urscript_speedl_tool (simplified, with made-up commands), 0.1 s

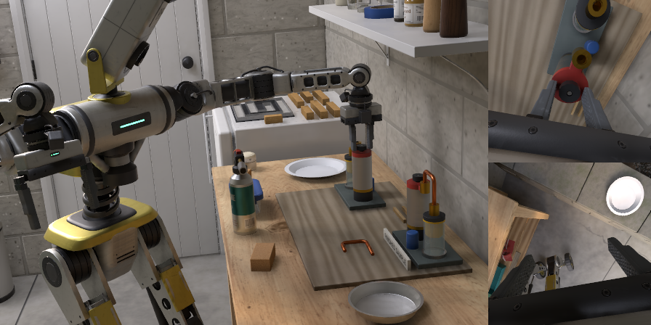R -357 426 1161, 16 97 -16, -72 1 -70, 110. L 302 577 1951, 0 100 0, 98 0 19, 39. Base. Camera 772, -2 29 96, 100 8 0

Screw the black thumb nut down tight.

right: speedl(in_tool([0.000, 0.000, 0.000, 0.00, 0.00, 0.00]), a=5)
right: rq_move(0)
left: speedl(in_tool([0.001, 0.000, 0.000, 0.01, -0.04, 1.15]), a=5)
left: rq_move(211)
set_base([0.000, 0.000, 0.00])
